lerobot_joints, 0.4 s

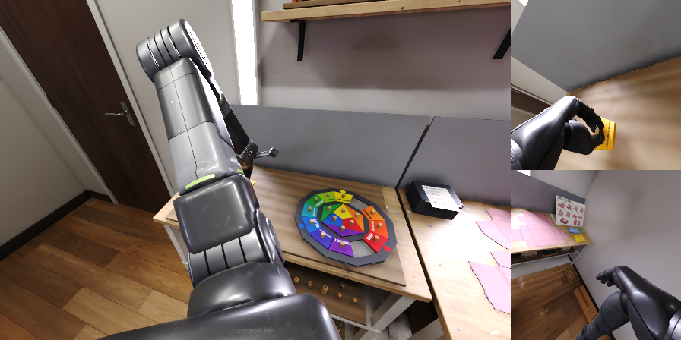R joints 20 128 27 92 125 -90 17, 313 -386 552, 0 0 -100, 100 0 0, 96, tips 15 -12 123, 21 106 124, 4 106 125, -13 107 122, -28 104 102. L joints 19 131 -84 114 43 -30 131, 88 697 89, -1 1 -100, 1 -100 -1, 4, tips 15 -36 125, 24 -54 126, 6 -56 126, -10 -41 63, -21 -39 57. Torso joints 276. Base. Head 79 36. Camera 32 87 582, 12 80 -59, 98 -19 -5
{"right_j1.pos": 19.6, "right_j2.pos": 128.1, "right_j3.pos": 26.6, "right_j4.pos": 91.6, "right_j5.pos": 125.3, "right_j6.pos": -90.0, "right_j7.pos": 17.3, "right_grip.pos": 100, "right_thumb_x.pos": 14.9, "right_thumb_y.pos": -12.0, "right_thumb_z.pos": 123.1, "right_index_x.pos": 21.1, "right_index_y.pos": 105.6, "right_index_z.pos": 124.2, "right_middle_x.pos": 3.9, "right_middle_y.pos": 106.3, "right_middle_z.pos": 125.3, "right_ring_x.pos": -12.6, "right_ring_y.pos": 106.7, "right_ring_z.pos": 121.6, "right_little_x.pos": -28.2, "right_little_y.pos": 104.3, "right_little_z.pos": 102.2, "left_j1.pos": 19.3, "left_j2.pos": 130.7, "left_j3.pos": -84.1, "left_j4.pos": 114.1, "left_j5.pos": 43.3, "left_j6.pos": -29.6, "left_j7.pos": 130.6, "left_grip.pos": 5, "left_thumb_x.pos": 15.3, "left_thumb_y.pos": -35.7, "left_thumb_z.pos": 124.6, "left_index_x.pos": 23.6, "left_index_y.pos": -53.9, "left_index_z.pos": 125.8, "left_middle_x.pos": 6.3, "left_middle_y.pos": -56.3, "left_middle_z.pos": 125.6, "left_ring_x.pos": -9.9, "left_ring_y.pos": -40.5, "left_ring_z.pos": 63.0, "left_little_x.pos": -21.1, "left_little_y.pos": -39.1, "left_little_z.pos": 57.2, "t1.pos": 276.1, "forward.pos": 0.0, "left.pos": 0.0, "turn_left.pos": 0.0, "pan.pos": 79.1, "tilt.pos": 35.6}

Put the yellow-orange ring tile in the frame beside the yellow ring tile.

{"right_j1.pos": 19.6, "right_j2.pos": 128.1, "right_j3.pos": 26.6, "right_j4.pos": 91.5, "right_j5.pos": 125.3, "right_j6.pos": -90.0, "right_j7.pos": 17.3, "right_grip.pos": 100, "right_thumb_x.pos": 14.9, "right_thumb_y.pos": -12.0, "right_thumb_z.pos": 123.1, "right_index_x.pos": 21.1, "right_index_y.pos": 105.6, "right_index_z.pos": 124.3, "right_middle_x.pos": 3.9, "right_middle_y.pos": 106.3, "right_middle_z.pos": 125.3, "right_ring_x.pos": -12.6, "right_ring_y.pos": 106.7, "right_ring_z.pos": 121.6, "right_little_x.pos": -28.2, "right_little_y.pos": 104.3, "right_little_z.pos": 102.2, "left_j1.pos": 18.7, "left_j2.pos": 128.1, "left_j3.pos": -74.2, "left_j4.pos": 117.8, "left_j5.pos": 29.7, "left_j6.pos": -27.2, "left_j7.pos": 121.5, "left_grip.pos": 0, "left_thumb_x.pos": 15.9, "left_thumb_y.pos": -40.0, "left_thumb_z.pos": 123.6, "left_index_x.pos": 23.0, "left_index_y.pos": -51.6, "left_index_z.pos": 125.0, "left_middle_x.pos": 6.2, "left_middle_y.pos": -53.8, "left_middle_z.pos": 124.6, "left_ring_x.pos": -10.0, "left_ring_y.pos": -40.6, "left_ring_z.pos": 63.6, "left_little_x.pos": -20.7, "left_little_y.pos": -39.1, "left_little_z.pos": 57.2, "t1.pos": 275.7, "forward.pos": 0.0, "left.pos": -0.1, "turn_left.pos": 0.0, "pan.pos": 79.1, "tilt.pos": 35.6}
